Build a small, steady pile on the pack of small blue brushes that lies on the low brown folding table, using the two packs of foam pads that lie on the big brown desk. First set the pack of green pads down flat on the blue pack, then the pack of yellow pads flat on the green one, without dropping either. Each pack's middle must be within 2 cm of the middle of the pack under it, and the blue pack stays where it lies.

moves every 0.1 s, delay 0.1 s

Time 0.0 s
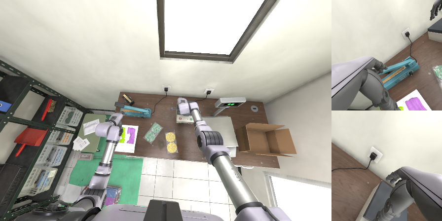C569 R528724350500600500508500600096t515488623i526605624m505606625r484606622l460602603e548626264 L418702308500600500492500400096t515512623i526395624m505394625r484394622l460398603e419647203

hold
B497502504
B489508513
B479516525
B468522537
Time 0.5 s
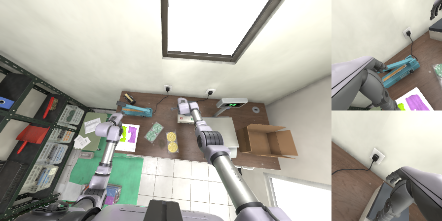C569 R529723350500600500508500600096t515488623i526605624m505606625r484606622l460602603e550626264 L419702308500600500492500400096t515512623i526395624m505394625r484394622l460398603e420648205

B459528547
B453532554
B450535559
B448535561
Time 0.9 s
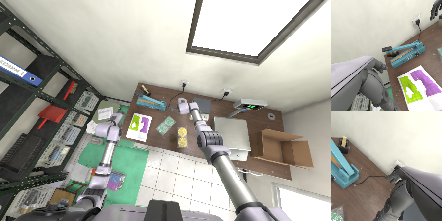C569 R528724350500600500508500600096t515488623i526605624m505606625r484606622l460602603e552626265 L418702308500600500492500400096t515512623i526395624m505394625r484394622l460398603e421647207

B448534560
B451533556
B457529550
B467523540
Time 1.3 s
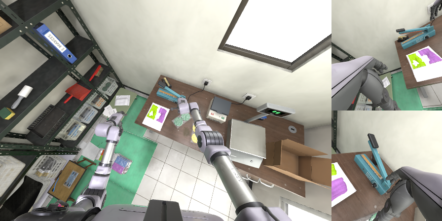C569 R528724349500600500508500600096t515488623i526605624m505606625r484606622l460602603e548626264 L418702308500600500492500400096t515512623i526395624m505394625r484394622l460398603e419647203

B477516528
B487510516
hold
hold
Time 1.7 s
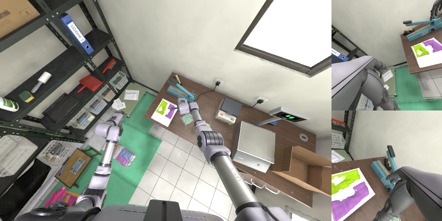C569 R528724349500600500508500600096t515488623i526605624m505606625r484606622l460602603e549626264 L418702308500600500492500400096t515512623i526395624m505394625r484394622l460398603e419647203

hold
hold
hold
hold
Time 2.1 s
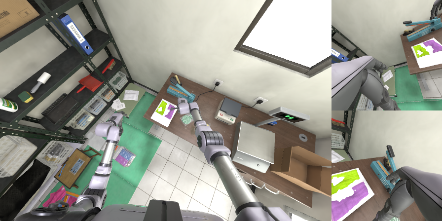C569 R528724350500600500508500600096t515488623i526605624m505606625r484606622l460602603e548626264 L418702308500600500492500400096t515512623i526395624m505394625r484394622l460398603e419647203

hold
Rt500497499i500504498m500501499
Rt500489495i501512494m500509495r500505498l500502499
Rt500481490i502521486m500516490r499514492l498508494
Rt500479486i503523483m500522484r498522485l496516487
Rt500485489i502516486m500515487r498522483l496518484
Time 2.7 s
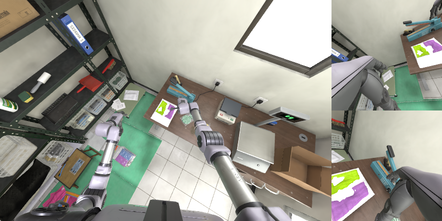C569 R528724350500600500508500600096t515478619i527615620m505614621r483611619l460604602e548626264 L418702308500600500492500400096t515512623i526395624m505394625r484394622l460398603e419647203

Rt500491493i501508491m500509492r499513488l496517483
Rt500496496i501504495m500506494r499506494
Rm500505497r500502497l499505494
hold
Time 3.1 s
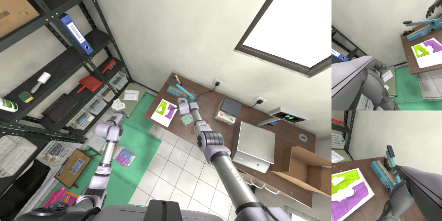C569 R528724350500600500508500600096t515463608i529631606m505630608r481632603l455623584e548626264 L418702308500600500492500400096t515512623i526395624m505394625r484394622l460398603e419647203

Lt500501500i500498500
Lt500507497i501491495m500495497r500498499
Lt500516492i502481489m500490494r499492495l499495497
Lt500521488i503477484m500482488r498483489l497487490
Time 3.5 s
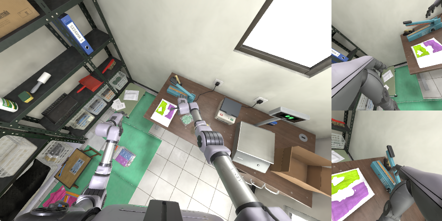C569 R528724350500600500508500600096t515462606i529632604m505634606r481633602l455625582e548626264 L418702308500600500492500400096t515516622i526391623m505392624r484393621l460398603e419647203

Lt500519486i502480484m500482486r498481486l496480483
Lm500482486r498482486l496482482
Li501494493m500489491
Lr499493494
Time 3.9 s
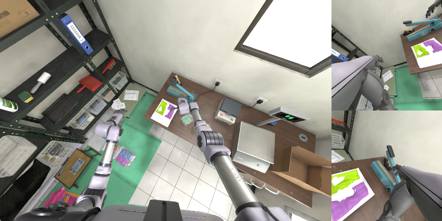C569 R528724350500600500508500600096t515462606i529632604m505634606r481633602l455625582e548626264 L418702308500600500492500400096t515537607i529370607m505370608r482371606l456379587e419647203

Li500499498l499497496
hold
R500499502502500499500
R501498505504499498500
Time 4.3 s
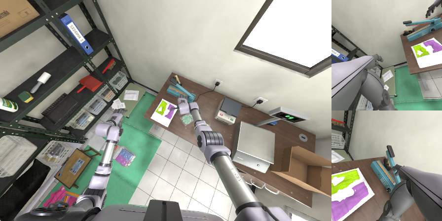C569 R529724350500600500508500600096t515462606i529632604m505634606r481633602l455625582e548626264 L418702308500600500492500400096t515537607i529368604m505367606r481367602l455375581e419647203

R500496508506498498500
R500493511509498497500
R499492513512497496500
R497490515515495496500
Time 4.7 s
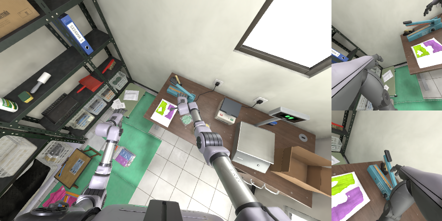C569 R529721355505599514504486599096t515462606i529632604m505634606r481633602l455625582e547627262 L418702308500600500492500400096t515537607i529368604m505367606r481367602l455374581e419647203

R495485518517493496500
R491483516518491496500
R486480515519489497500
R482478513519486497500
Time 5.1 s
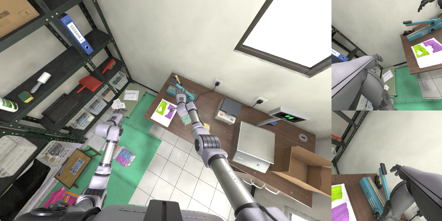C569 R525713363506591540490460591096t515462606i529632604m505634606r481633602l455625582e545630259 L418702308500600500492500400096t515537607i529368604m505367606r481367602l455374581e419647203

R478477510519483497500e494507491
R476477505518481498500e493508489
R473478499516478499500e493508489
R475476496514476500500e496507489
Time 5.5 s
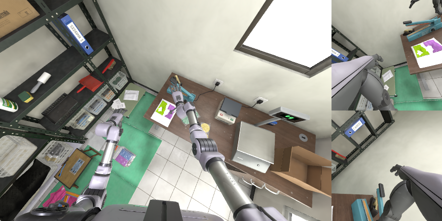C569 R516704367496579561469441574096t515462606i529632604m505634606r481633602l455625582e543632256 L418702308500600500492500400096t515537607i529368604m505367606r481367602l455374581e419647203

R487470497510477502500
R502462499507477504500
R514462497501478503500
R521467491495480500500
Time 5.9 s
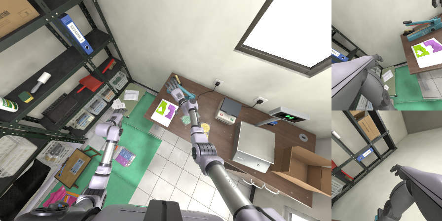C569 R511690366471569566449431551096t515462606i529632604m505634606r481633602l455625582e543635252 L418702308500600500492500400096t515537607i529368604m505367606r481367602l455374581e419647203

R526474486489484496500
R533480482484488493500
R539484480481493491500
R543486479480498489500
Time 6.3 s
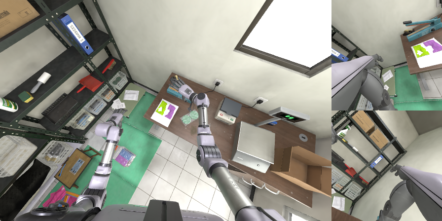C569 R523680358464582545433444549096t515462606i529632604m505634606r481633602l455625582e549638248 L418702308500600500492500400096t515537607i529368604m505367606r481367602l455374581e419647203

R545487478479504488500
R544487479480508488500
R543486480482511489500
R541485481484513490500
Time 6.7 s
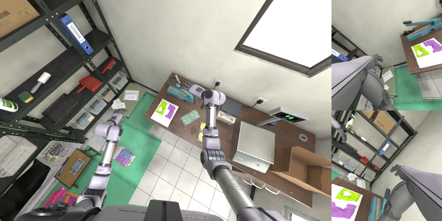C569 R545674347484597518432476569096t515462606i529632604m505634606r481633602l455625582e555640245 L418702308500600500492500400096t515537607i529368604m505367606r481367602l455374581e419647203

R536485482487514491500
R530487485490513493500
R524489487491511494500
R518491491494509495500
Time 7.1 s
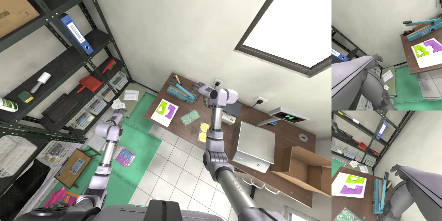C569 R559668339497600503445496583096t515462606i529632604m505634606r481633602l455625582e557640243 L418702308500600500492500400096t515537607i529368604m505367606r481367602l455374581e419647203

R511494494496506497500
R505498497
R501499500
hold
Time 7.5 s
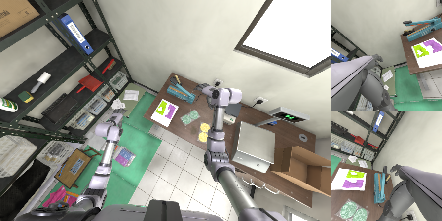C569 R562666337500600500449500586096t515462606i529632604m505634606r481633602l455625582e558641243 L418702308500600500492500400096t515537607i529368604m505367606r481367602l455374581e419647203

hold
Rm500499500 Lt500499500m500501500r500501501l500501501
Rt500502502i500497504m500495504r500496504l501497504 L503497504500502500500t500496503i500504504m500504504r500504504l501503505
Rt500506504i499493507m500492507r501493507l501494507 L506494508500506500500t500493506i499507507m500508507r501508507l501506508
Rt500508508i499490509m500489509r501490509l502492510 L509491515500509500500t500491508i499510509m500510509r501510509l502508510
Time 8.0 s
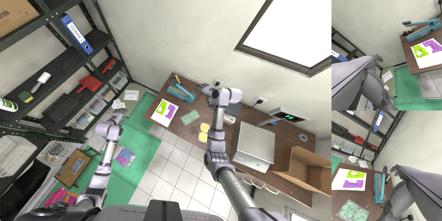C569 R562666337500600500449500586096t515463607i529631606m505631607r481631603l455624584e558640244 L419701309500600500489500401096t515535609i529370606m505369607r481369604l455377584e419648204

Rt500511509i499489509m500489509r501489509l502491510 L512488519500512500500t500489508i499511509m500511509r501511509l502509510
Rt500510507i499493505m500495504r501494505l501495505 L516484524500515500500t500495504r501506504l501505505
Rt500505503i500497502r501494505l501494505 L518482526500517500500i499505504m500505504r501506504l501505504
R500500500t500497499i500499501m500499501r500499501l500499501 L518481528500518500500i500504503m500504502r500504503l501503503
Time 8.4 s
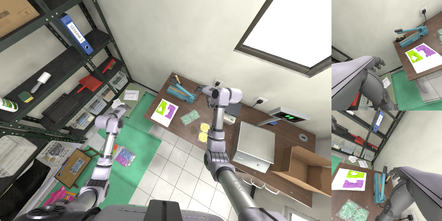C569 R562666337500600500449500586096t515474616i527619615m505620617r482620613l458614595e558640244 L425695317500600500470500404096t515525617i527381616m505380617r482380613l458386594e420648212

Rt500501500i500496503m500496503r500497502l500499501 L518482527500518500500t500499500m500503502
Rr500498501 L517482527500517499500
Rt500504501m500497502 L518482527500517499500t500499500
Rt500501501 L517482526500517500500t500497501i500503501m500501500
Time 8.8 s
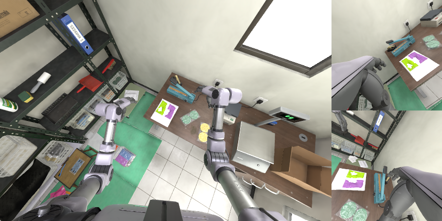C569 R562666337500600500449500586096t515477617i527615618m505617619r483617615l458612596e558640243 L434686331500600500443500418096t515523617i527384618m505384620r483384616l458389597e424647232

Rt500501500 L518483526500517500500t500499500i500501500m500500499
L518482527500517500500i500499500m500499500
L518482527500517500500m500499500
L518482527500518500500i500499500
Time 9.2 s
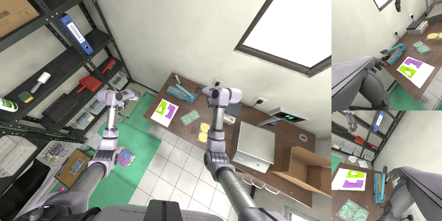C569 R562666337500600500449500586096t515478618i527615618m505617619r483617615l458612596e558640243 L440680341500600500426500433096t515522618i527385619m505383619r483384616l458389597e427643245

L517482527500518500500
L518482527500517500500
L518482527500517500500
L516484524500516500500
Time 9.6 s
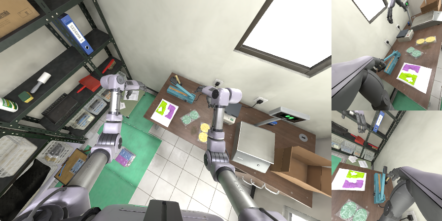C569 R562666337500600500449500586096t515478618i527615618m505617619r483617615l458612596e558640243 L448672352500600500411500454096t515522618i527384619m505383619r483384616l458389597e433634263

L514485522500514500500
L511489516500510500500
L507493511500506500500
L503497505500503500500
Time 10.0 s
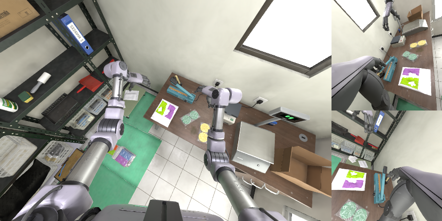C569 R562666337500600500449500586096t515478618i527615618m505617619r483617615l458612596e558640243 L454667361500600500404500472096t515522618i527384619m505383619r483384616l458389597e438621277

hold
hold
hold
R500502500 L500502500
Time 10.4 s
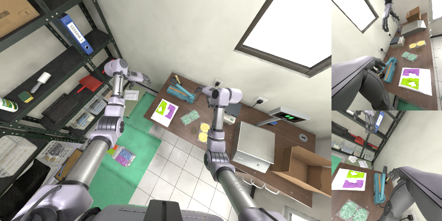C569 R562666337500600500449500586096t515478618i527615618m505617619r483617615l458612596e558640243 L454666362500600500404500473096t515522618i527384619m505383619r483384616l458389597e439619279

R500505500e499505500 L500505500e500506500
R500509500e499510500 L500509500e500511500
R500513500e499514500 L500513500e500514500
R500516500e500516500 L500516500e500516500
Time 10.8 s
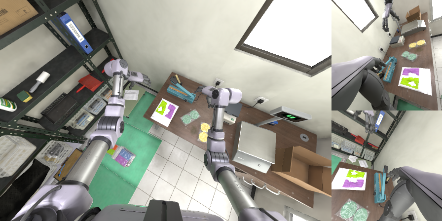C569 R562666337500600500449500586096t515478618i527615618m505617619r483617615l458612596e558640243 L454666362500600500404500473096t515522618i527384619m505383619r483384616l458389597e439619279

R500520500e499520499 L500520500e500520500
R500523500e499522499 L500523499e500522500
R500526500e499523499 L500526500e500522500
R500526500e499522499 L500526500e500521500
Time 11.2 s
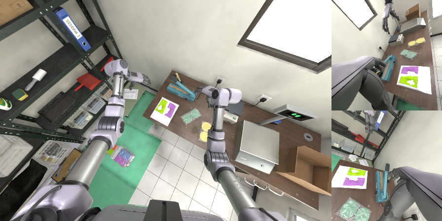C569 R562667337500600500449500586096t515478618i527615618m505617619r483617615l458612596e558639243 L454667361500600500404500473096t515522618i527384619m505383619r483384616l458389597e439618279

R500523500e499521499 L500523500e500521500
R500520500e500521500 L500520500e500521500
R500520500e500521500 L500521500e500521500
R500520500e500521500 L500520500e500521500
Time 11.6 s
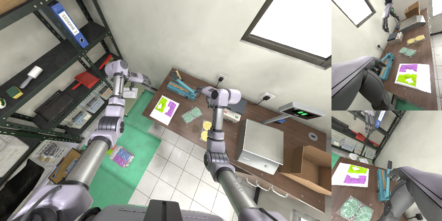C569 R562668337500600500449500586096t515478618i527615618m505617619r483617615l458612596e558641243 L454668361500600500404500473096t515522618i527384619m505383619r483384616l458389597e439619279

R500521500e500521500 L500521500e500521500
R500519500e500521500 L500519500e500521500
R500521500e500522500 L500521500e500522500
R500521500e500521500 L500522500e500521500
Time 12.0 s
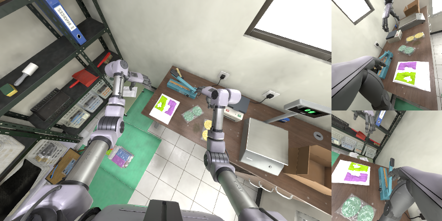C569 R562668337500600500449500586096t515478618i527615618m505617619r483617615l458612596e558641243 L454668361500600500404500473096t515522618i527384619m505383619r483384616l458389597e439619279

R500522500e500521500 L500522500e500521500
R500520500e500521500 L500519500e500520500
R500521500e500521500 L500521500e500521500
R500521500e500521500 L500521500e500521500
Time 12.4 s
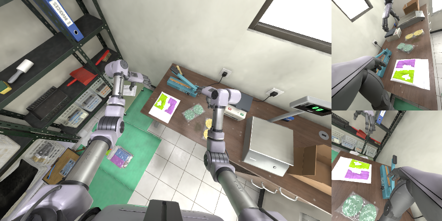C569 R562668337500600500449500586096t515478618i527615618m505617619r483617615l458612596e558641243 L454668361500600500404500473096t515522618i527384619m505383619r483384616l458389597e439619279

R500520500e500521500 L500520500e500521500
R500521500e500521500 L500521500e500521500
R500521500e500521500 L500521500e500521500
R500519500e500520500 L500519500e500520500
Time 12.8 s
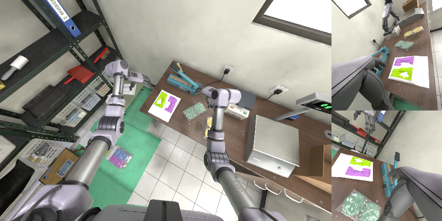C569 R562668337500600500449500586096t515478618i527615618m505617619r483617615l458612596e558640243 L454668361500600500404500473096t515522618i527384619m505383619r483384616l458389597e439618279

R500521500e500521500 L500521500e500521500
R500521500e499521500 L500521500e500520500
R500521500e500521500 L500521500e500521500
R500520500e500521500 L500520500e500521500
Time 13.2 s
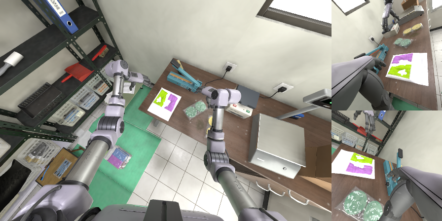C569 R562668337500600500449500586096t515478618i527615618m505617619r483617615l458612596e558640243 L454668361500600500404500473096t515522618i527384619m505383619r483384616l458389597e439618279

R500519500e500521500 L500519500e500520500
R500521500e500521500 L500522500e500521500
R500521500e500521500 L500521500e500521500
R500520500e500521500 L500520500e500521500
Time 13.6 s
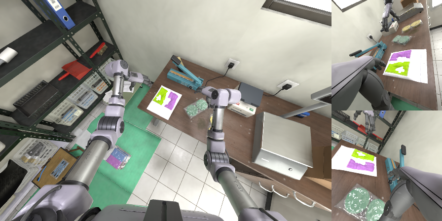C569 R562668337500600500449500586096t515478618i527615618m505617619r483617615l458612596e558640243 L454668361500600500404500473096t515522618i527384619m505383619r483384616l458389597e439618279

R500521500e500521500 L500520500e500521500
R500522500e499521499 L500522500e500521500
R500521500e500521500 L500521500e500520500
R500520500e500521500 L500520500e500521500
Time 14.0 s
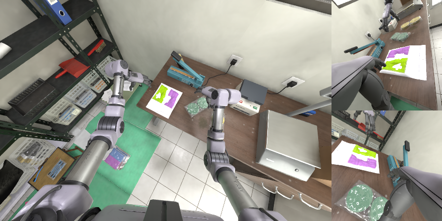C569 R562668337500600500449500586096t515478618i527615618m505617619r483617615l458612596e558641243 L454668361500600500404500473096t515522618i527384619m505383619r483384616l458389597e439619279

R500517500e500521501 L500517500e500521500
R500513500e500519501 L500514500e500520500
R500510500e500513501 L500510500e500514500
R500506501e500507500 L500506500e500507500
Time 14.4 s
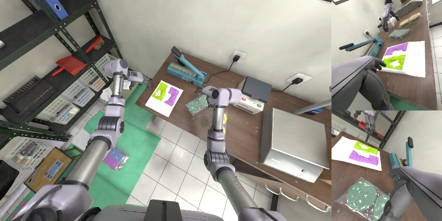C569 R562666337500600500449500586096t515478618i527615618m505617619r483617615l458612596e558640243 L454666361500600500404500473096t515522618i527384619m505383619r483384616l458389597e439618279

hold
R500501500
hold
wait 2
R499508500t500501500i500499501m500499501r500498501l500499501
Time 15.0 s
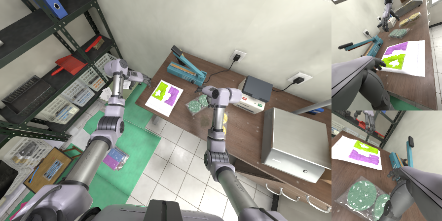C569 R562666337500600500449500586096t515478618i527615618m505617619r483617615l458612596e558640243 L454666361500600500404500473096t515522618i527384619m505383619r483384616l458389597e439619279

R498517501501500500500
R497528501502499501500r500499501
R497535501
R498534501501499500500t500499500
